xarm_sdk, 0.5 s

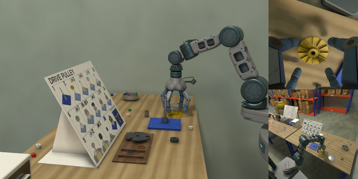R 578 -180 44, 0 0 -100, 37 93 0, 101, tips 0 -60 157, 60 0 158, 0 60 158, -60 0 158. Base. Camera 362 1422 473, 26 -94 -21, -96 -27 1
arm.set_servo_cartesian([578.0, -180.4, 43.5, 179.9, -0.2, 158.1])
arm.set_gripper_position(533)
arm.move_thumb(0.0, -59.9, 157.4)
arm.move_index(59.7, 0.0, 157.6)
arm.move_middle(0.0, 59.6, 157.6)
arm.move_ring(-59.7, 0.0, 157.6)
base.move(0.0, 0.0, 0.0)

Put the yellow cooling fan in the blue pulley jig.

arm.set_servo_cartesian([579.0, -180.0, 29.7, 179.9, -0.1, 158.1])
arm.set_gripper_position(535)
arm.move_thumb(0.0, -60.1, 157.4)
arm.move_index(60.0, 0.0, 157.6)
arm.move_middle(0.0, 60.0, 157.6)
arm.move_ring(-60.0, 0.0, 157.6)
